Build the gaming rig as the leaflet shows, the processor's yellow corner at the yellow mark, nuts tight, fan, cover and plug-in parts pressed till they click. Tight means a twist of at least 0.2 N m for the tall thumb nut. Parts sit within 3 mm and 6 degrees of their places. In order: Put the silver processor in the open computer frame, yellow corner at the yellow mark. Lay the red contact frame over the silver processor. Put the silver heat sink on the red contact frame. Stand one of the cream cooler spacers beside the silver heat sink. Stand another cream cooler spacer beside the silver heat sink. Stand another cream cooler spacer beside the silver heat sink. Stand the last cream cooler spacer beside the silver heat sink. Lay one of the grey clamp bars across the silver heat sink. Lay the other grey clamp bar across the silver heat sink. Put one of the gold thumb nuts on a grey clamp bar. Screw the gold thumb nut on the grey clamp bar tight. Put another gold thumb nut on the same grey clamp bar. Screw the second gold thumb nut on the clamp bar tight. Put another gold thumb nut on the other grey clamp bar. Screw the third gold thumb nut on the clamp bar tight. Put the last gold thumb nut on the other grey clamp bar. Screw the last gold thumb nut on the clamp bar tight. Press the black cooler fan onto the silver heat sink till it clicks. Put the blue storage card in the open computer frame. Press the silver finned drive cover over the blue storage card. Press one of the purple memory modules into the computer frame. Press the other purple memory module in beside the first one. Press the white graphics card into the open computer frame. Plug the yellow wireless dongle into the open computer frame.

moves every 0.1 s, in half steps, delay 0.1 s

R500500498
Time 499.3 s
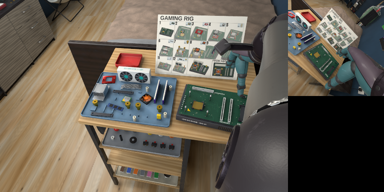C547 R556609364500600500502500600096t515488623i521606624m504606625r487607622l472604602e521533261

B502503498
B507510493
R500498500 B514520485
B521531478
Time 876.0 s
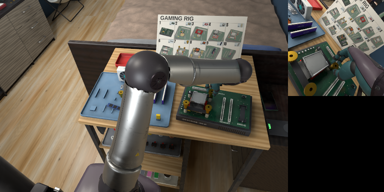C547 R557667406500600500492500600012t508534623i526561625m504561625r490541557l478541551e494579340

hold
Rt516534483i495482493m502487493r500501499
hold
hold
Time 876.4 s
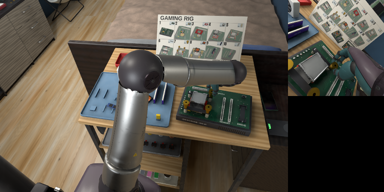C547 R558667406500600500505500600010t508535623i526561625m505560624r490542556l478542551e491577339

Rt516534482i494481491m499487493
hold
Rt517534483i495480492m499488494
hold
Rt518535482
hold
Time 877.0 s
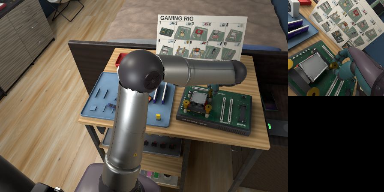C547 R558667406500600500504500600012t509535623i523563625m505559624r490543556l478542551e491577339

hold
Ri496478491
hold
Rt519535481
hold
R495494499t511519493i499488496m500494497
Rt499500500i501500500m500499500
Rt500498500i500502500m500502500
Rt501496500i499504500m500504500
Rt503491500i499508500m500508500r500499502l500499501
Rt506490501i500507500m501509500r500498506l501497503
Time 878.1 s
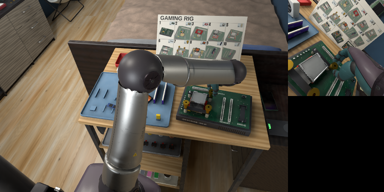C547 R558667406500600500505500600018t508531623i523566625m505563625r490543556l478542551e491577339

R499498498t506493501i501502500m501508501r500499505l500499504
Rt504498501i501498500m501502501r500499503l500499503
R501492497t502501500r500500502l501499505
R501484497r500500502
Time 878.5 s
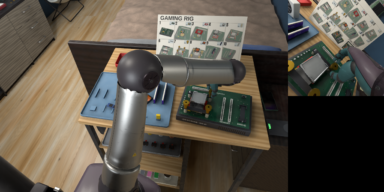C547 R557667406500600500505500600034t514522624i523571625m506572625r490541561l478540554e490577339

R499476498r500500502l501500504
R499474498r500500502l500500502
R499478498r500500502
Rr500500502
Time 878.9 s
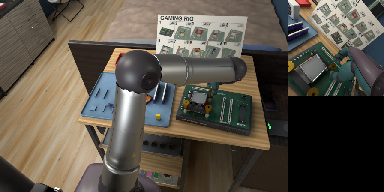C547 R557664406500600500505500600031t515524624i523570625m506570626r490541563l479539559e490576338

hold
Rr500500501
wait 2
R499502498t500502500i500498500m500498500
R499504498500494500500t501507499i500496499m500496499r500500499l500500499
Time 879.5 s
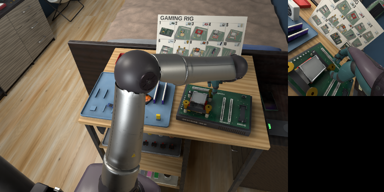C547 R557662406500600500505500600031t515524624i523569625m506570626r490541565l479539559e489576337

R500506500500464500500t500502500i500498500m500498500r500500501l501500500
R502504499500428500500t500499501i500501500m500501500l500500501
R502504499500400500500l500500501
R501502497500396500500m500501500e579550541
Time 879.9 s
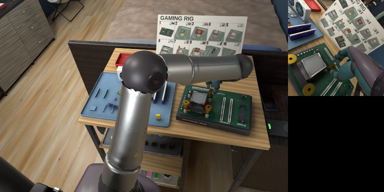C547 R557663406500600500481500598027t515526624i523568625m506568625r490541566l479539560e493578339

R500504496500424500500
R498506497500458500500
R498510497
R498512497
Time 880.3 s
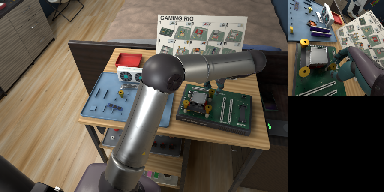C547 R557664406501600500443500582029t515525625i523569625m506569625r490541566l479539560e503584344

R499514498
R499514498
hold
hold
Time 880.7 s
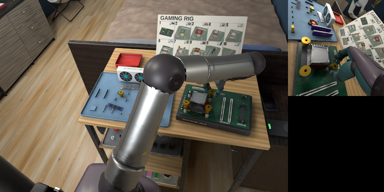C547 R557667406500600500442500582029t515525625i523569625m506569625r490541566l479539560e504585345

hold
hold
Rt500512500i500488500m500488500
Rt500507498i500498499m500497499r500500499l500500499
Rt501519495i499492498m500492497r500500497l500501498
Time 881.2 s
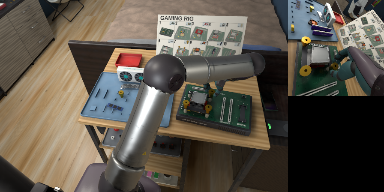C547 R557667406500600500442500582019t515530625i524564626m506565626r490541566l479539560e504585345

Rt503528488i498489495m499488493l501500497
Rt504531486i498486495m499485493r500500497l501501497
Rt504530487i498485495m499485493r500500497
R498496501500510500500t504531486m500485493l501500498
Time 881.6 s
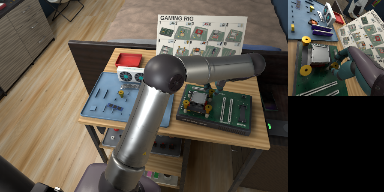C547 R558667405500600500442500582015t515534623i524563624m505564624r491541563l479540557e504585345

R498496501500528500500t504534484i497483494m500483493r499500497l500500498
R497496499500546500500t504531486i497485495m501486494l500500498
R497498499500558500500t505534483i497483494m500484493r500500497l500500498
R498498501502562499500r500501497l500501498
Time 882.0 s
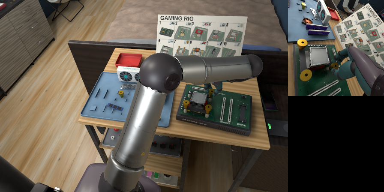C547 R557667405500600499456500590014t513533624i524562625m506563624r490540560l479540554e502583344

R498498501502562499500t508535483i497485494l500501498
R501496502502562499500t511535483l500501498
R501496502500562500500
R503496501500552500500t515535483m500483492r500501499l500501499
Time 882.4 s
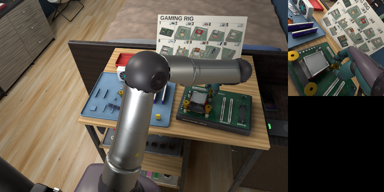C547 R557667406500600500490500599013t507533623i524560624m505563625r490541557l478541552e495579340

hold
Rt518535482r500501499
hold
hold
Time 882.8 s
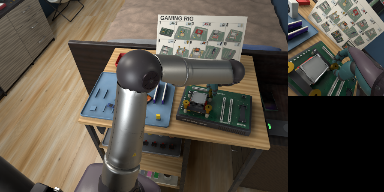C547 R557667406500600500507500600013t506534623i524560624m507563625r490542556l478542551e490577339

Rt520536482i497486494
hold
hold
R496498500500502500500t519535482i496483493m499485493
hold
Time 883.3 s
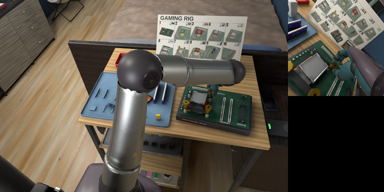C547 R558667406500600500508500600012t509534623i525562625m506561624r490542556l478542551e490577339

hold
Rt519536481i496481492m501488494
hold
hold
hold
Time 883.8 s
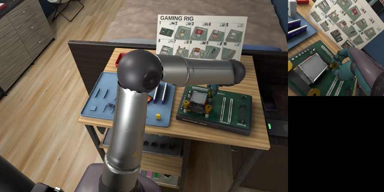C547 R558667406500600500508500600012t511534623i526562625m506560624r490542556l478542551e490577339

Rt515528488i495485494m499491496
Rt506510498i498495499m500497499
Rt500499500i500501500m500501500
R493498500t501497500i501503500m501503500
Rt501496500i501505500m500505500
Rt504493500i499508500m500508500r500500503l501498502
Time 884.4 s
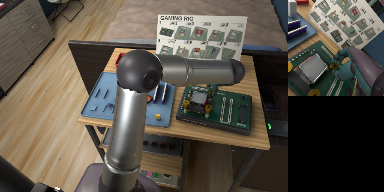C547 R558667406500600500508500600018t509530624i526564625m506563624r490542556l478542551e490577339

Rt506493500i498504500m500508500r500499504l501497503
Rt505496501m500504501r500500505l501498506
R499498498500496500500t502499501i499499501m500500501r500500504l500499505
R499498498500474500500i499499501r500500504
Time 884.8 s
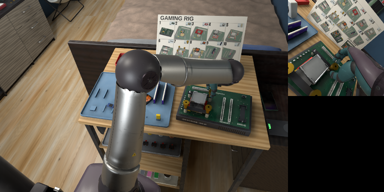C547 R557667406500600500508500600032t515523624i525569625m506571625r490542561l479539556e490576338

R498500497500450500500t500501500l500500502
R500500496500430500500l500500502
R501500497500422500500r500499502e556532527
R501498497500420500500
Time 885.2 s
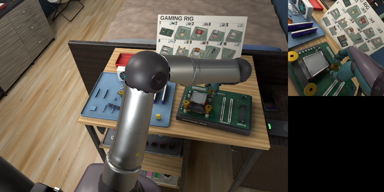C547 R557667406500600500480500598029t515524624i524568626m506569625r490542564l478539559e494578340

R501498497500424500500
R501500497501446502500r500499501
hold
hold
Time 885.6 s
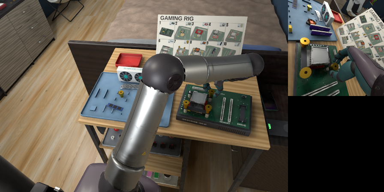C547 R557667406500600500444500583029t515525624i524568626m506569625r490540566l478539559e503584344

hold
R499498498
hold
Rt500512500i500488500m500488500
hold
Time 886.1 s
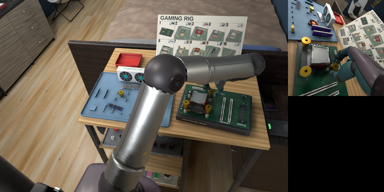C547 R557667406500600500442500582029t515525624i524568626m506569625r490540566l478539559e505585344

Rt500504499i499496499m500498499
Rt501514495i498496497m500494496r500501498l501500499
Rt503528488i498490495m500488493r500500497l501500497
Ri498488495
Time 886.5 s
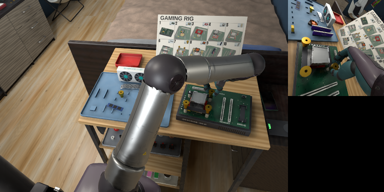C547 R557667406500600500443500582017t515531624i523561625m506564625r490540565l479539559e504585344

Ri498488496m499486494r500500497l501500497
Rt503525490r500500497l501501497
R497496499500510500500
R497496499500528500500i498488496r500500497l500500498
